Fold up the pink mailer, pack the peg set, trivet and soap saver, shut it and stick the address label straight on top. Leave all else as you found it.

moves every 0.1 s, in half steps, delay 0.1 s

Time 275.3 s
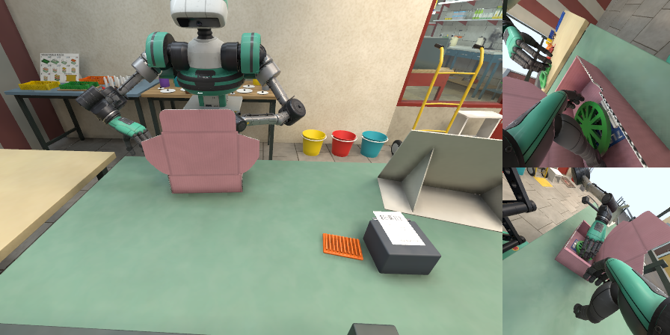C532 R403597435507600493600493496052t515513624i521581625m504581625r487581622l472583609e345573511 L459619437498595469600503501096t514524618i520386620m504386620r488389619l472393600e546584505

L500438500
L500424500502498498500t501500500
L498412500502498496500t502499500l500499499
L498412500500498496500r500500499
L498442500
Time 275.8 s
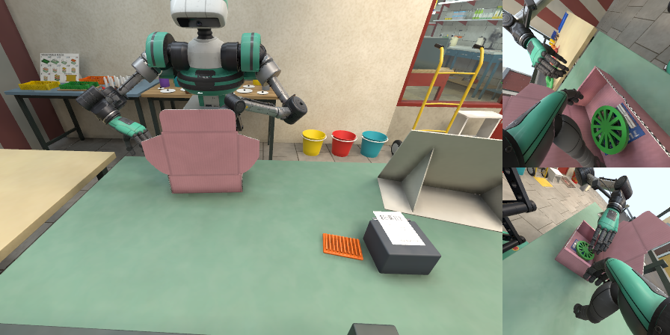C532 R403597435507600493600493496052t515513624i521581625m504581625r487581622l472583609e345573511 L459601437500595469600501501096t515524617i521384618m504383619r488382616l472386595e547580500

L500478500
L500498500
hold
hold
Lt500499501i499501501m500507502r500501501
Lt500495503i497505503m500533500r499518503l500508506
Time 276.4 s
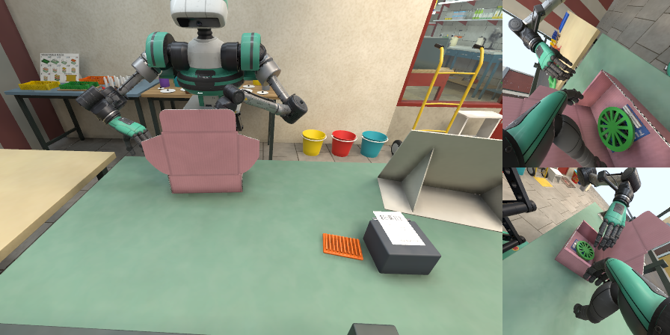C532 R403597435507600493600493496052t515513624i521581625m504581625r487581622l472583609e345573511 L459596437500595469600500502096t516524617i521384618m504383619r488382615l472385594e546578497

Lt499492505i495508505m501563479r500561492l503539512
Lt500490505i495509505m502560458r502572463l506568494
Lt500493503r503549450l506562462
Lm502510478r502516463l503531457
Lm501503491l501505473
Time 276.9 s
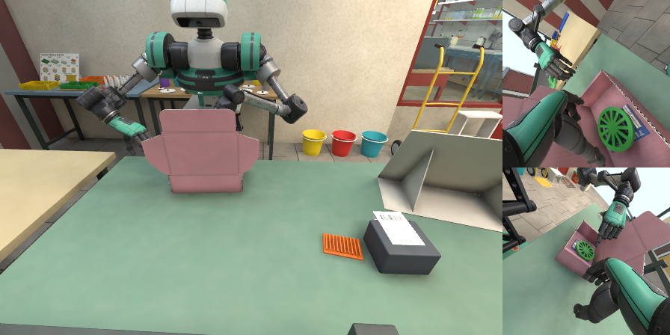C532 R403597435507600493600493496052t515513624i521581625m504581625r487581622l472583609e345573511 L459596437500595469600500502073t515513623i515395624m506455580r490460575l478461577e546578497

Lr500500495l500500491
Lr500500498l501500496
hold
hold
hold
R466498525498512502500 L541490515500486500500t500493502i500502501
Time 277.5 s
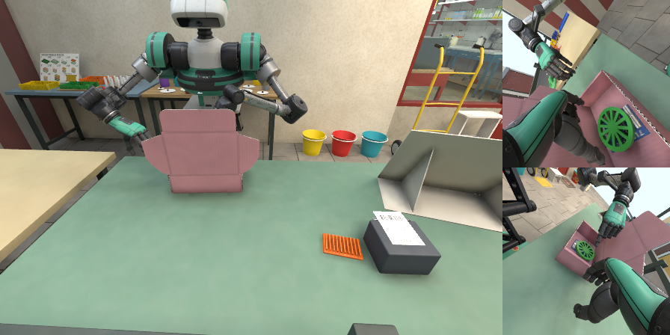C532 R403597435507600493600493496052t515513624i521581625m504581625r487581622l472583609e345573511 L459596437500595469600500502071t515512623i515396624m507457574r490460566l479461559e546578497

R434496552496524504500 L585484529500470500500t500491501i500505501
R415494567495530506500 L608480539500462500500t500493501
R417496567495530506500 L608482537500462500500t500498500e583452581
R423498559496528504500 L601488528500466498500t500494501i500507501m500500499r500500499e575444578
R430498552496524504500 L594494518502470498500t499500500i500502500m499500500r500499500e566432573
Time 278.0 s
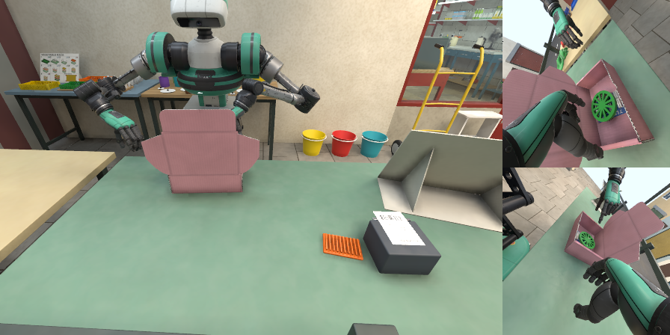C532 R385597448501599488597496475052t515514624i521581625m504581625r487581622l472583609e332566530 L481593444508595470596501528060t515504624i515401625m507457574r490460566l479461559e562571511

R440498545498520504500 L585498511502474498500t500501500e556426564
R451498540498518504500e484458568 L575502506500478500500m500500501r500500501e543430557
R457500536498516504500e509518561 L564504503500482500500i500499500e524464550
R451498536498518504500 L562506501500484498500e502510552
R435498544496522504500 L580510497500480498500e489540565
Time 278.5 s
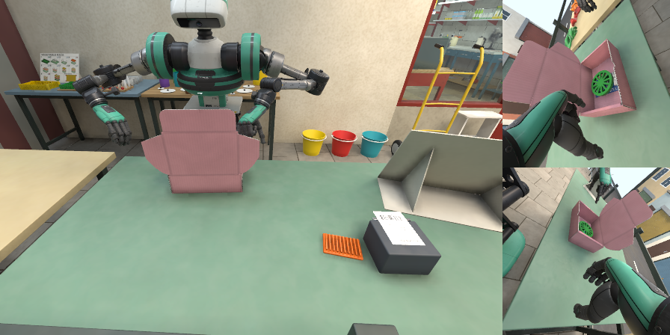C532 R371596458496599485591498458052t515514624i521581625m504581625r487581622l472583609e326555550 L501593446514595473588501547059t515504625i515403625m506457575r490460566l479461559e574556527

R423498557497528506500 L600516494500474498500
R415498563497530506500 L612518493500472498500
R417498559499530506500 L614520490500472498500
R445502539501520506500 L615522486502470498500
R477502516 L611522479502470498500
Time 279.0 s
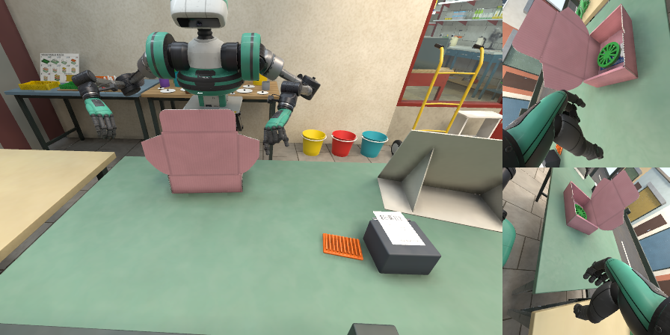C532 R351595472488598483578499437052t515514624i521581625m504581625r487581622l472583609e337569571 L527597445520595476575501566059t515504625i515403626m506457575r490460566l479461559e570566544

L603522461500470498500
L592524444500468498500
L565522420500468500500
L540518402500470498500
L517514396498474498500
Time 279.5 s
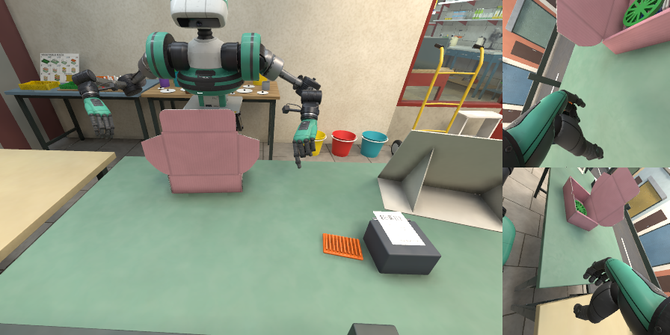C532 R350595473486598484577500436052t515514624i521581625m504581625r487581622l472583609e339570573 L549603431525595484555500584059t515504625i515403626m506457575r490460566l479461559e570566541

L505512397498478498500
L497512396498480498500e468528402
L493512390498480498500
L488514385496480500500
L486514383496478500500
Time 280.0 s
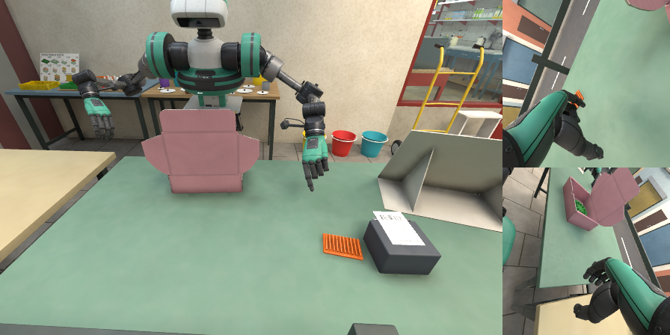C532 R350595473486598484577500436052t515514624i521581625m504581625r487581622l472583609e339570573 L550607405528595489538499592059t515504625i515403626m506457575r490460566l479461559e566567516

L486514383498478498500
L484512383498480498500
L487506415498486498500
L490500459
hold
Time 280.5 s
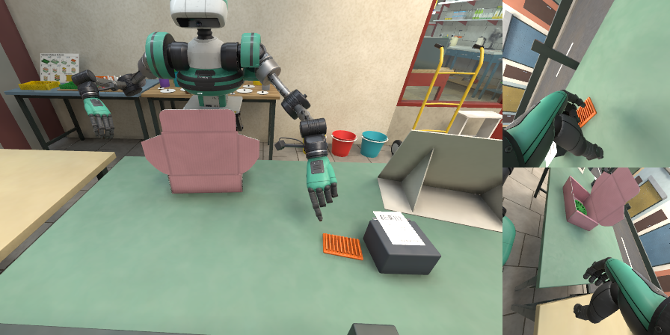C532 R349596472487598484577500436052t515514624i521581625m504581625r487581622l472583609e339570573 L547610379529595494523499597059t515504625i515403626m506457575r490460566l479461559e547570490

hold
hold
hold
hold
R500500498 L498498500
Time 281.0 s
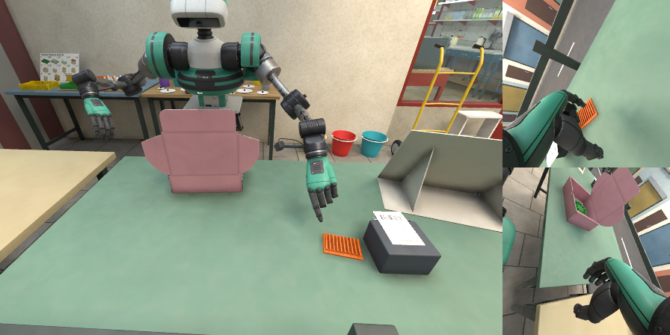C532 R349596473487598484577500436052t515514624i521581625m504581625r487581622l472583609e339570573 L547610379530595493523500597059t515504625i515403626m506457575r490460566l479461559e546570489

hold
hold
hold
L500500500 B501501500
R500498500 B507504501
B516510501
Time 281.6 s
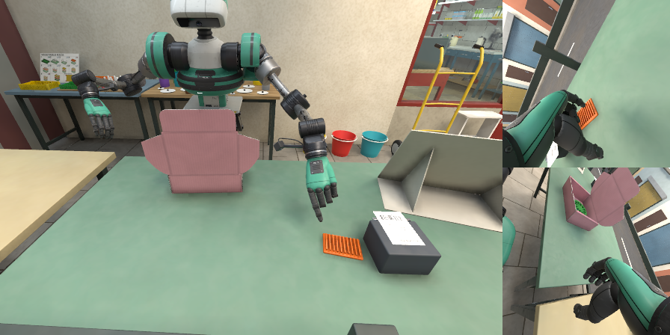C532 R350596472487598484577500436052t515514624i521581625m504581625r487581622l472583609e339570572 L547610379530595493523500597059t515504625i515403626m506457575r490460566l479461559e546570489

B526515502
B532519502
B534520502
B532519501
B526515502
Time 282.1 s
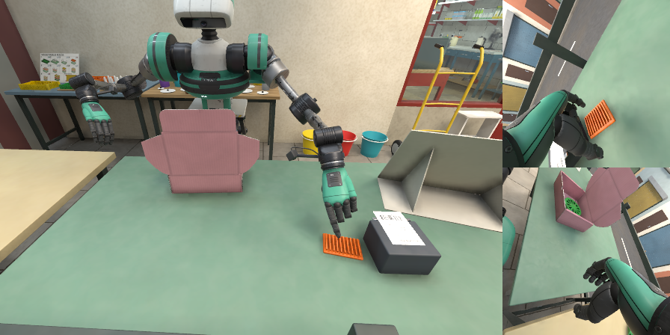C532 R358596456487598484578501437052t515514624i521581625m504581625r487581622l472583609e345570558 L556611364530595494523500597059t515504625i515403626m506457575r490460566l479461559e553570476

B516509501
hold
hold
hold
hold
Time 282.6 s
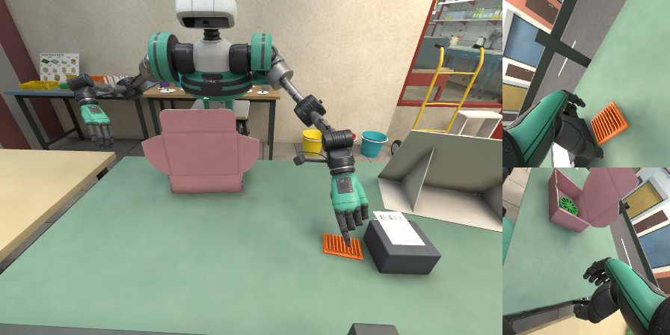C532 R360595451487598484578500437052t515514624i521581625m504581625r487581622l472583609e349570550 L558610359530595493522500597059t515504625i515403626m506457575r490460566l479461559e557570469

hold
hold
hold
hold
L496496496
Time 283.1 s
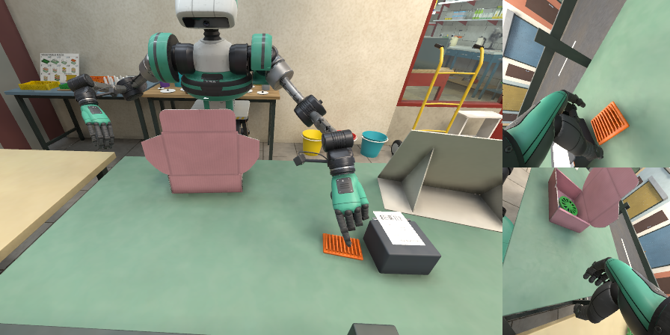C532 R360595450487598484578500437052t515514624i521581625m504581625r487581622l472583609e349570550 L558610359530595493522500597059t515504625i515403626m506457575r490460566l479461559e557570469

L493496490
hold
hold
hold
hold
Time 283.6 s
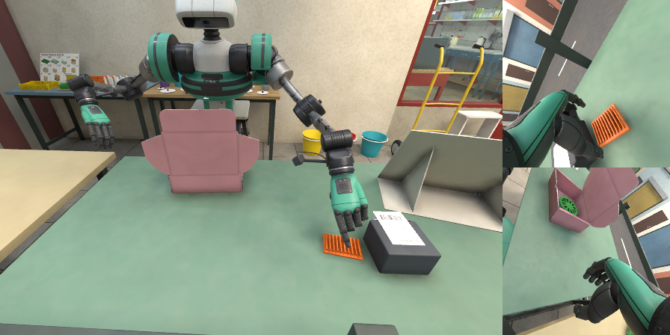C532 R360595450487598484578500437052t515514624i521581625m504581625r487581622l472583609e349570551 L557609357530595493522500597059t515504625i515403626m506457575r490460566l479461559e556570468

hold
L500526506498502500500
L501552510
L501560510
L500548506498500500500
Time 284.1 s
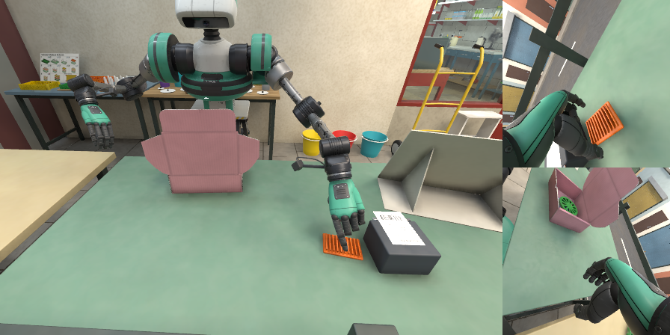C532 R360595451487598484578500437052t515514624i521581625m504581625r487581622l472583609e349570551 L558616359530595492523500597059t515504625i515403626m506457575r490460566l479461559e556572469

L500538504
L500528502
L500520500
L500516500
hold
